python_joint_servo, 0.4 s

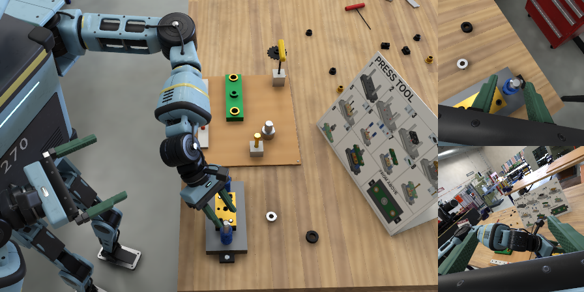R joints 61 31 -16 137 -114 68 36, 410 -87 454, 55 83 -9, 77 -55 -33, 110. L joints 101 24 -103 94 54 -57 -114, 583 46 139, 59 -20 -79, -32 -95 0, 42. Torso joints 503. Base. Camera 771 -382 1102, -24 52 -82, 93 38 -3
right.servo_j([1.065, 0.538, -0.271, 2.383, -1.994, 1.189, 0.635])
right.gripper.move(0.110)
left.servo_j([1.769, 0.419, -1.792, 1.649, 0.938, -0.997, -1.992])
left.gripper.move(0.042)
torso.move(0.503)
base.move(0.000, 0.000, 0.000)

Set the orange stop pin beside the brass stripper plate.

right.servo_j([1.066, 0.538, -0.271, 2.383, -1.994, 1.190, 0.635])
left.servo_j([1.800, 0.654, -1.793, 1.974, 0.823, -1.149, -1.783])
left.gripper.move(0.034)
